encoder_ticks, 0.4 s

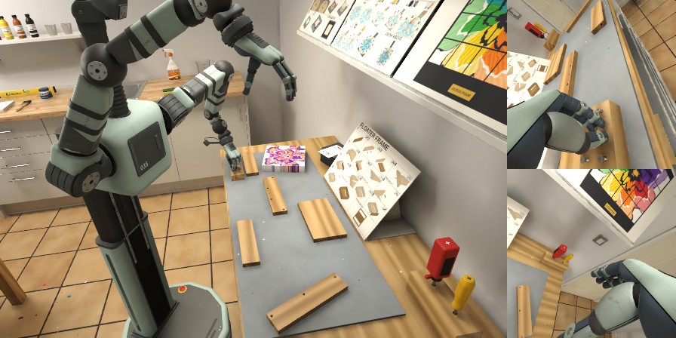R joints 157 -11 23 46 43 -69 -20, 554 -67 607, 0 0 -100, 100 0 0, 81, tips 13 -10 103, 18 89 104, 3 90 105, -11 90 102. L joints 135 62 -71 116 -62 -10 -110, 176 449 53, 0 -1 -100, -87 50 0, 3, tips 13 -31 105, 20 -47 105, 6 -47 105, -8 -34 55. Torso joints 832. Base. Camera 771 -665 816, -34 78 -53, 93 37 -7
3835,1922,2307,2573,2541,1263,1816,81,13,-10,103,18,89,104,3,90,105,-11,90,102,3584,2759,1242,3368,1341,1933,794,3,13,-31,105,20,-47,105,6,-47,105,-8,-34,55,832,0,0,2048

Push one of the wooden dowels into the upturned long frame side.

3835,1922,2307,2573,2541,1263,1816,81,13,-10,103,18,89,104,3,90,105,-11,90,102,3584,2759,1242,3368,1341,1933,794,2,12,-32,105,20,-46,105,5,-47,105,-9,-35,55,832,0,0,2048
